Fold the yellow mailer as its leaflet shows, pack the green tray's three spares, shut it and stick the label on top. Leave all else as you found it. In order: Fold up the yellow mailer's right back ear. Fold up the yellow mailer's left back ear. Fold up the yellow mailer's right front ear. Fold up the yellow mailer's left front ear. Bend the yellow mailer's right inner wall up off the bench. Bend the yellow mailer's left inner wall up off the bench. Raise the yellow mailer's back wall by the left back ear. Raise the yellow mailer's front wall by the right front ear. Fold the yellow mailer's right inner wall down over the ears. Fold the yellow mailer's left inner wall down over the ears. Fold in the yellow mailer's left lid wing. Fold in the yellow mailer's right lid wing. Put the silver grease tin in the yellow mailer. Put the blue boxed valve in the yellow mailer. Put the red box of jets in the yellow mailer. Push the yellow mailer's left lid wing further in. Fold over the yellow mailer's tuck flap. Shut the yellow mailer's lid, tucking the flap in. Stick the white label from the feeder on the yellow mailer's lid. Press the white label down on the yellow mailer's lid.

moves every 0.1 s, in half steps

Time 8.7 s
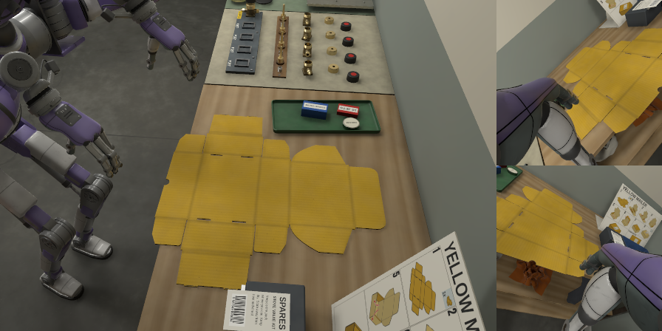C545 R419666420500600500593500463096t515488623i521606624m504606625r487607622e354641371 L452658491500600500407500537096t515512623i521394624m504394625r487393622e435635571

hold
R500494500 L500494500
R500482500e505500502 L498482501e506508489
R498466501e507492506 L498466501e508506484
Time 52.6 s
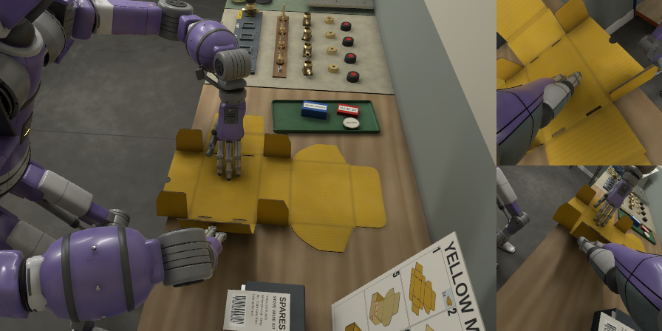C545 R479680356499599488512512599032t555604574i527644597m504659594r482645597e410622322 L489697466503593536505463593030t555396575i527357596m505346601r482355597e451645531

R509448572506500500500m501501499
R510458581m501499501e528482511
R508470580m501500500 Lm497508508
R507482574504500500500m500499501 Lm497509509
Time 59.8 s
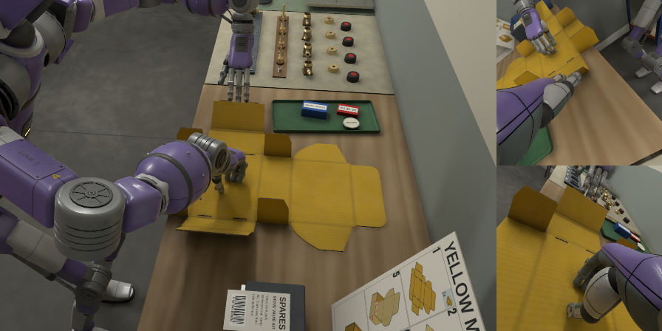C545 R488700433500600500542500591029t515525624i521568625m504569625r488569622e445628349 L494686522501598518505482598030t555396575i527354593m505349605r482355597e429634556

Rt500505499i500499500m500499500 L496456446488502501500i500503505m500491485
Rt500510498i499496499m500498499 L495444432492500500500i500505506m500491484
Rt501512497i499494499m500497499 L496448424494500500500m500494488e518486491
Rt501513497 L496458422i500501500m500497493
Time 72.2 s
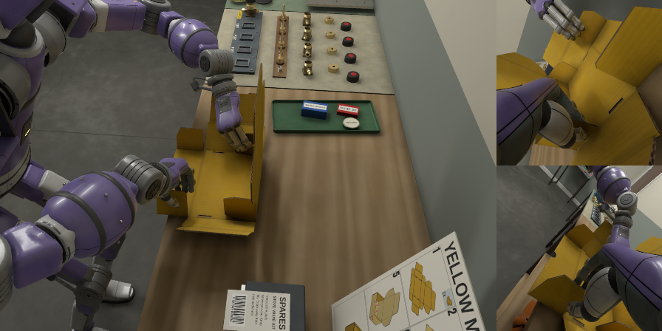C545 R463688412519598508514489598022t515527624i521566625m504563626r488563622e415625324 L497697462543589485507513599000t512461624i521450625m503448624r487446621e433650549

Rt500503500i500496500m500494499r500494500
Rt500504500i500496500m500494499r500494499
Rt500504500i500496500m500495500r500494500
Rt500504500i500496500m500496500r500494500
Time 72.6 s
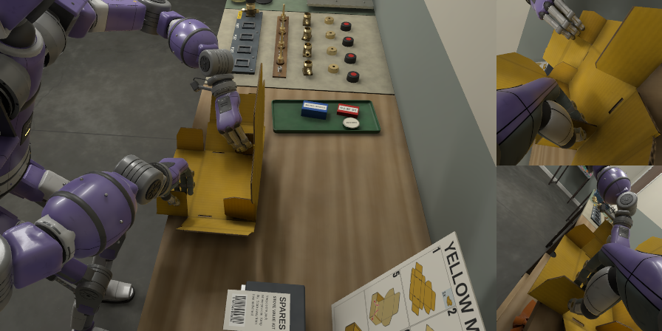C545 R463688413519598509514489598012t515532624i521561625m504557625r488556622e415625324 L497697462543589485507513599000t512461624i521450625m503448624r487446621e433650549

Rt500504500i500495500m500496500r500495500
Rt499504500i500495500m500495500
Rt499504500i500495500m500495500
Rt500504500i500495500
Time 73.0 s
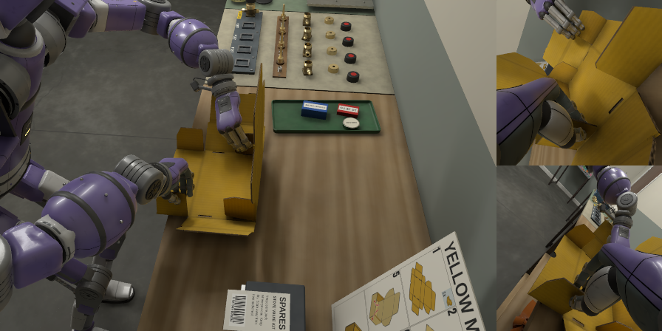C545 R463688413519598509514489598004t515535624i521555625m504552626r488551622e415625324 L497697462543589485507513599000t512461624i521450625m503448624r487446621e433650549

Rt500499500i500495500m500500499
Rt501505498i500498499m500498499r500496500
Rt501515495i499494497m500495498
Rt502524491i499490495m500492497
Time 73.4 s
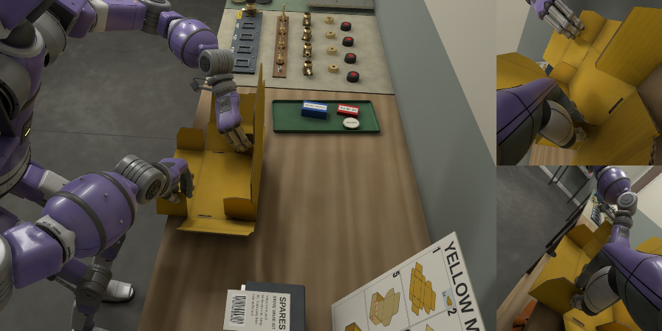C545 R463688412519598508514489598000t515538624i521551624m504552626r488548622e415625324 L497697462543589485507513599000t512461624i521450625m503448624r487446621e433650549

Rt503524490i499489494m501491495
R508502498502500502500i499488495m501489495
R518502497502500506500t503522491r500499500
R530504493502500510500
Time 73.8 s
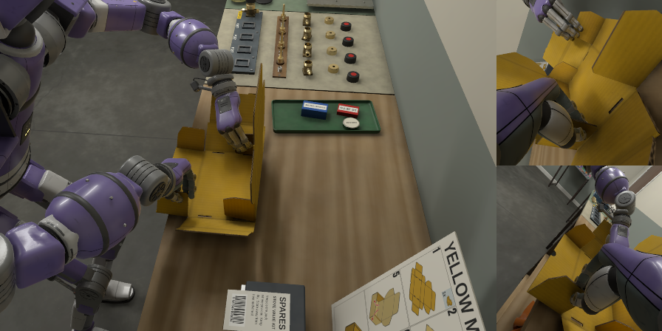C545 R464688412516598510514488598000t515539623i521551625m504553626r488547622e416625324 L497697462543589485507513599000t512461624i521450626m503448624r487446621e433650549

R543504490501500514500i499488494m501488494
R551508488501500516500
R553512488501500516500
R550518490501502516500
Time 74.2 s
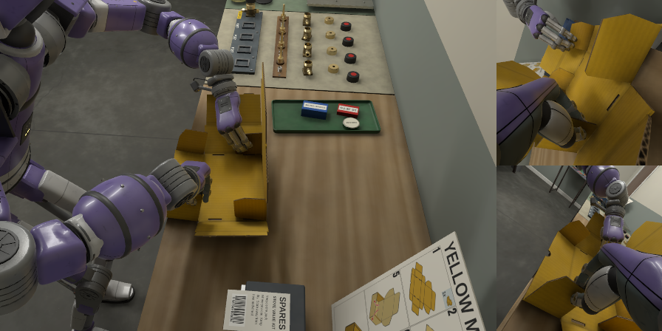C545 R472688411506599511515489598000t515539623i522551624m504554627r488547622e422626327 L497697462543589485507513599000t512460624i521449626m503448624r487447621e433650549

R549526490501502518500t503521491i498489495m501486492e539508526
R545534488501502518500e535514526
R543544486499502516500t504522491m501487494
R535556488499502516500
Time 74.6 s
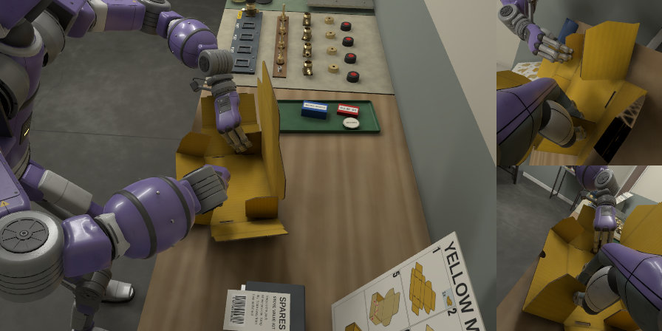C545 R481690409493599512516490598000t512543622i521554625m505558628r488547622e429628333 L497697462544589485507513599000t513459623i521447626m503448624r488448621e433650548

R529566487499502516500
R518560491501502514500
R504548494
hold
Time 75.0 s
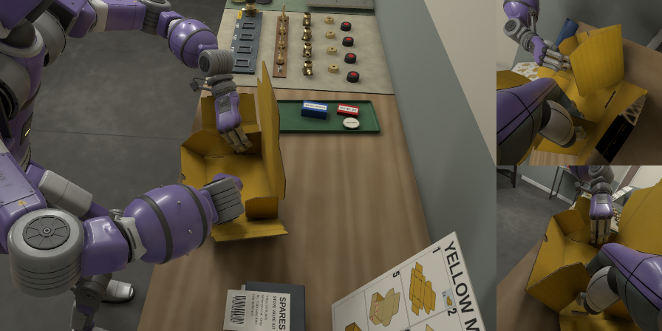C545 R485695408487598512518490598000t509545621i521552624m505555627r488547622e433631337 L497697462543589485507513599000t513459623i521447626m503448624r488448621e433650549

R490534498500498504500
hold
hold
R496522498
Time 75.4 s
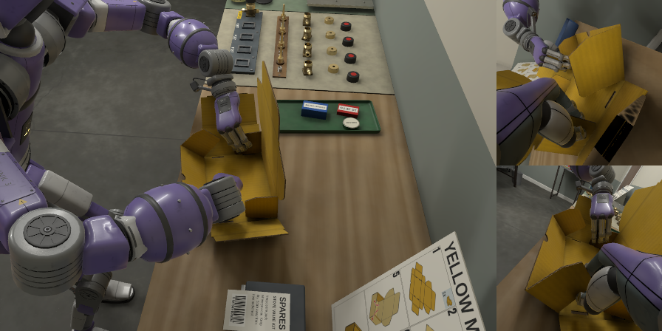C545 R485695408487599511518491598000t509545621i521552624m505554627r488547622e434631337 L497697462543589485507513599000t513459623i521447626m503448624r488448621e433650549

R498512498
R492506500502500496500
R482502497503500486500
R474500497501500482500
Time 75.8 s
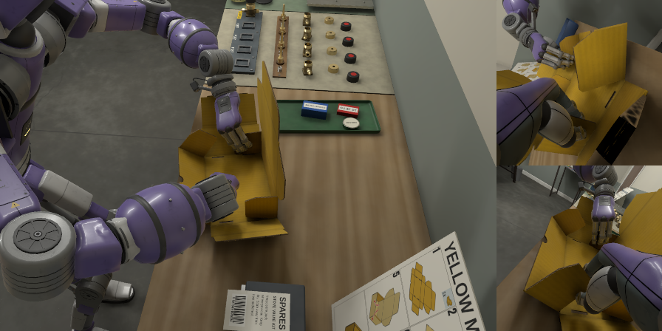C545 R483693408494599511517491598000t509545621i521552625m505553627r488547622e431630335 L497697462543589485507513599000t513459623i521447626m503448624r488448621e433650549

R466502496501498480500e463488470
R460504500501498480500t509516493i499487494
R456506504499500484500
R454506506499500488500
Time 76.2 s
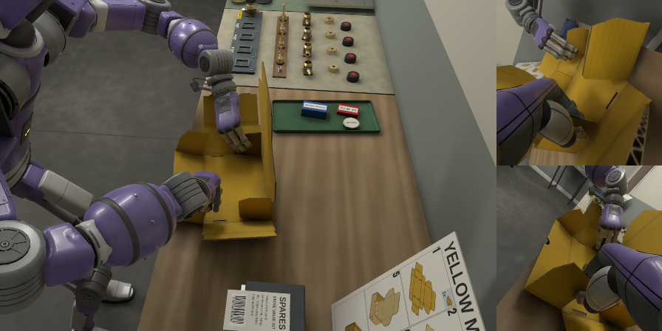C545 R476693408509599509516489598000t509546621i521554625m505552626r488547622e423627329 L497697462543589485507513599000t513459623i521448626m503447624r488447621e433650549

R456508508500498490500t508515494i498484493m500492495
R461508510
R465508510500498500500
R471508511
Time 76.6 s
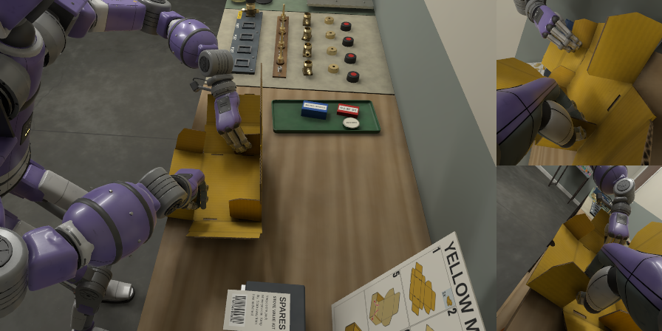C545 R470693410514599509514489598000t508546621i516555625m504552626r488547622e419627326 L497697462543589485507513599000t512459623i521448626m503447624r487446621e433650549

R478508509500498502500
R484508507t508515494i503483493m501493497
hold
hold
R494508502t507515494i502482492
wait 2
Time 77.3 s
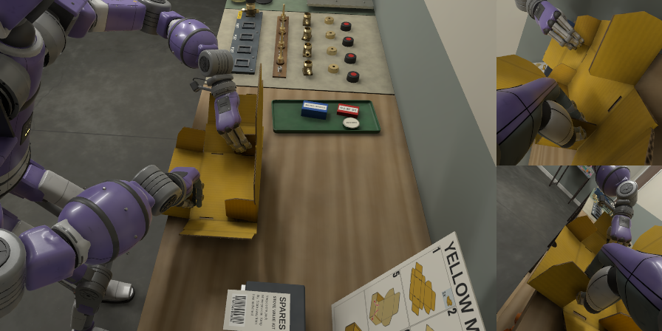C545 R468693411515598509514489598000t508545621i516555625m504552627r488547622e418626325 L497697462543589485508513599000t512459623i521449626m503447625r487445621e433650549

R496506502t505511495i503485494m500495497
R498504502t502504499i501495499m500498499
R498502502502500502500t500499500i500501500m500501500r500501500
R500498502500500502500t500499500i499501500m500502500r500502500
R500490502494498498500t500498500i499502499m500502500r500503500
